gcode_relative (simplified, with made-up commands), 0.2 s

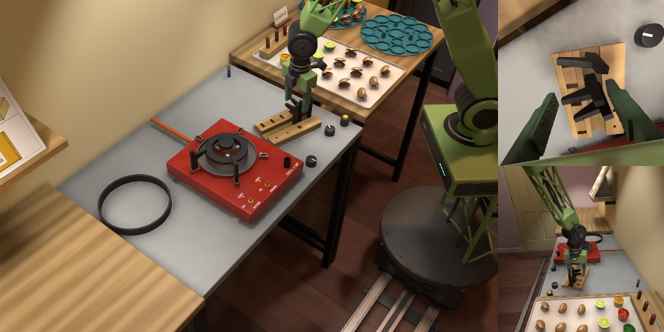R 629 -65 889, 0 0 -100, -60 80 0, 67. Base. Camera 847 1260 1998, -3 -69 -72, -100 5 0

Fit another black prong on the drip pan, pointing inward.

G91 G1 X0.0 Y0.0 Z0.0 A0.0 B0.0 C0.0 S43.4
